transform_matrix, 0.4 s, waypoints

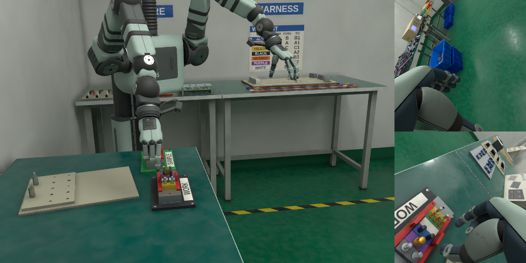R 571 -348 86, 1 2 -100, 83 -56 0, 19, tips 12 17 104, 13 62 106, 5 36 63, -8 34 55. L 481 290 236, 0 0 -100, -100 0 0, 81, tips 13 10 103, 18 -89 104, 3 -89 105, -11 -90 102. Base. Camera 1299 -836 416, -73 63 -27, 66 75 -3
right matrix: 0.558 0.829 0.014 0.571 0.829 -0.559 0.024 -0.348 0.028 -0.001 -1.000 0.086; gripper: 0.019; thumb: 0.012 0.017 0.104; index: 0.013 0.062 0.106; middle: 0.005 0.036 0.063; ring: -0.008 0.034 0.055
left matrix: 0.000 -1.000 -0.001 0.481 -1.000 0.000 0.000 0.290 0.000 0.001 -1.000 0.236; gripper: 0.081; thumb: 0.013 0.010 0.103; index: 0.018 -0.089 0.104; middle: 0.003 -0.089 0.105; ring: -0.011 -0.090 0.102
base: 0.000 0.000 0.000

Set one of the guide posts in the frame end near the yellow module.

right matrix: 0.558 0.830 0.013 0.571 0.829 -0.558 0.021 -0.348 0.024 -0.001 -1.000 0.085; gripper: 0.081; thumb: 0.013 -0.010 0.103; index: 0.019 0.088 0.105; middle: 0.006 0.084 0.106
left matrix: 0.000 -1.000 -0.001 0.482 -1.000 0.000 0.000 0.290 0.000 0.001 -1.000 0.235
